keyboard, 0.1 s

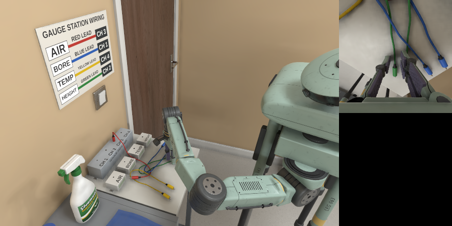R 15 761 788, 3 100 0, -39 1 92, 26. Base. Camera 780, 0 54 84, 100 0 0

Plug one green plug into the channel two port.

> d6 w2 e1 x26
